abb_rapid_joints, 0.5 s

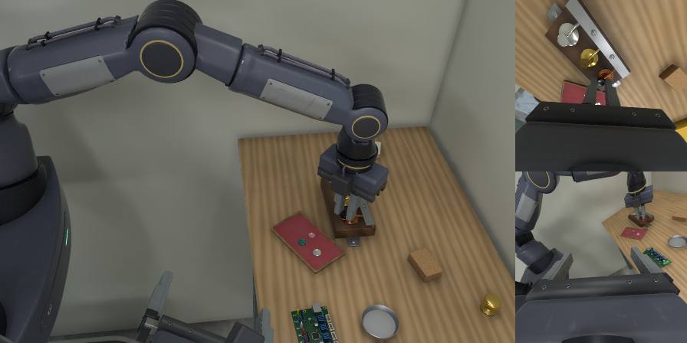R joints 19 26 -11 107 52 79 64, 423 -194 240, 13 93 -34, 89 -26 -38, 110. L joints -15 78 -22 38 2 69 54, 668 98 51, 0 0 -100, 71 -71 0, 14. Torso joints 538. Camera 437 -515 744, 8 72 -68, 99 -11 0
T_ROB_R: MoveAbsJ [19.3,26.0,-11.3,106.8,52.5,78.9,63.5], vmax, fine, tool0;
T_ROB_R: g_MoveTo 110.0;
T_ROB_L: MoveAbsJ [-15.4,77.5,-22.3,38.0,2.2,68.9,53.6], vmax, fine, tool0;
T_ROB_L: g_MoveTo 14.1;
Set_torso [538.0];

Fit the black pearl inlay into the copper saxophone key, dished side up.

T_ROB_L: MoveAbsJ [-15.1,78.1,-22.3,37.7,2.3,68.7,53.5], vmax, fine, tool0;
T_ROB_L: g_MoveTo 9.1;
